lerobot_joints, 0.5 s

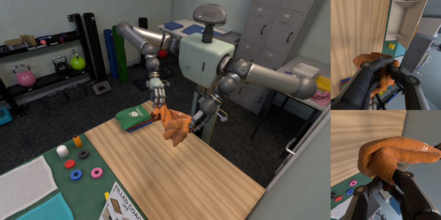R joints 113 40 -101 130 -42 -13 97, 497 38 1171, 42 62 -66, -6 75 66, 0, tips 0 -5 144, 23 -4 144, 0 11 150, -23 -6 143. L joints 140 75 -114 132 -69 0 -32, 524 291 1216, 62 -19 -76, 78 6 62, 0, tips 0 9 145, 23 7 143, 0 -7 149, -23 1 144. Torso joints 794. Base. Camera 1040 601 1824, -55 -51 -66, -70 71 3
{"right_j1.pos": 112.6, "right_j2.pos": 40.0, "right_j3.pos": -100.8, "right_j4.pos": 130.1, "right_j5.pos": -41.9, "right_j6.pos": -12.8, "right_j7.pos": 96.7, "right_grip.pos": 0, "right_thumb_x.pos": 0.0, "right_thumb_y.pos": -5.0, "right_thumb_z.pos": 143.7, "right_index_x.pos": 23.0, "right_index_y.pos": -3.8, "right_index_z.pos": 143.8, "right_middle_x.pos": 0.0, "right_middle_y.pos": 11.4, "right_middle_z.pos": 150.1, "right_ring_x.pos": -23.0, "right_ring_y.pos": -5.6, "right_ring_z.pos": 143.3, "left_j1.pos": 140.2, "left_j2.pos": 75.2, "left_j3.pos": -113.8, "left_j4.pos": 132.3, "left_j5.pos": -69.1, "left_j6.pos": -0.4, "left_j7.pos": -31.5, "left_grip.pos": 0, "left_thumb_x.pos": 0.0, "left_thumb_y.pos": 9.2, "left_thumb_z.pos": 145.1, "left_index_x.pos": 23.0, "left_index_y.pos": 7.0, "left_index_z.pos": 143.2, "left_middle_x.pos": 0.0, "left_middle_y.pos": -7.5, "left_middle_z.pos": 148.9, "left_ring_x.pos": -23.0, "left_ring_y.pos": 1.2, "left_ring_z.pos": 144.0, "t1.pos": 794.3, "forward.pos": 0.0, "left.pos": 0.0, "turn_left.pos": 0.0}

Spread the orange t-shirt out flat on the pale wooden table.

{"right_j1.pos": 122.1, "right_j2.pos": 36.7, "right_j3.pos": -100.4, "right_j4.pos": 132.4, "right_j5.pos": -49.0, "right_j6.pos": -13.8, "right_j7.pos": 88.7, "right_grip.pos": 0, "right_thumb_x.pos": 0.0, "right_thumb_y.pos": 7.1, "right_thumb_z.pos": 137.5, "right_index_x.pos": 23.0, "right_index_y.pos": -5.7, "right_index_z.pos": 142.8, "right_middle_x.pos": 0.0, "right_middle_y.pos": -6.0, "right_middle_z.pos": 142.8, "right_ring_x.pos": -23.0, "right_ring_y.pos": -5.8, "right_ring_z.pos": 143.3, "left_j1.pos": 138.0, "left_j2.pos": 77.0, "left_j3.pos": -114.5, "left_j4.pos": 130.6, "left_j5.pos": -66.9, "left_j6.pos": 1.5, "left_j7.pos": -34.3, "left_grip.pos": 0, "left_thumb_x.pos": 0.0, "left_thumb_y.pos": -5.3, "left_thumb_z.pos": 137.4, "left_index_x.pos": 23.0, "left_index_y.pos": 7.0, "left_index_z.pos": 143.3, "left_middle_x.pos": 0.0, "left_middle_y.pos": 6.7, "left_middle_z.pos": 143.3, "left_ring_x.pos": -23.0, "left_ring_y.pos": 2.4, "left_ring_z.pos": 143.7, "t1.pos": 794.9, "forward.pos": 0.0, "left.pos": 0.0, "turn_left.pos": 0.0}
